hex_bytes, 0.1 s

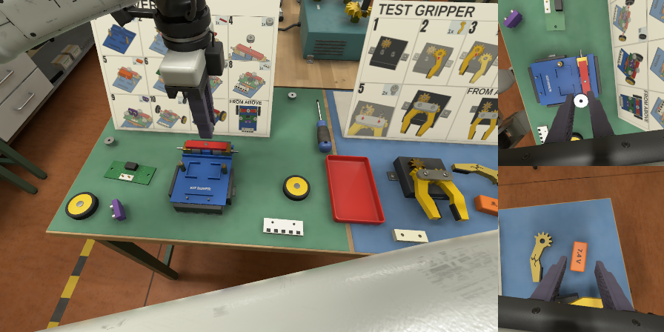R 504 383 207, 38 92 -14, -35 0 -94, 52. L -82 329 317, 1 100 0, 8 0 100, 24. Base. Head -11 56. Camera 468, 0 83 56, 100 0 0

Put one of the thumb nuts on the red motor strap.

80080080080080080098983E83F87A7FE7FB6EEE49800800800800800
